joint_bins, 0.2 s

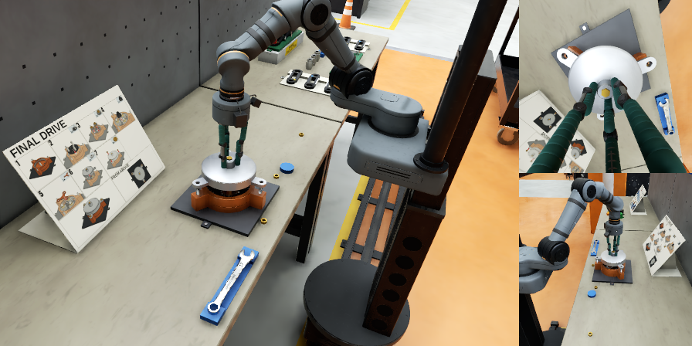R joints 6 -57 35 91 -17 63 -73, 468 296 144, 0 0 -100, -96 -29 0, 33. Torso joints 775. Base. Camera 63 1203 818, 26 -77 -58, -92 -37 8

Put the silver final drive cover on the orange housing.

128 128 130 128 129 126 129 44 128 128 128 128
